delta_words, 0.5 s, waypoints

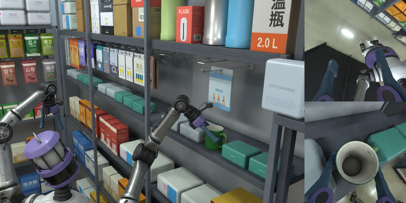R 283 512 1234, 72 69 -10, -14 0 -99, 85. L -547 565 1482, 0 100 0, 98 0 -22, 100. Camera 2073, 0 27 96, 100 0 0

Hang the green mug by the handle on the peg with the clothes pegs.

R left 56 up 130 near 18 tipnear 26 cw 2 tipright 18 close 9 L right 0
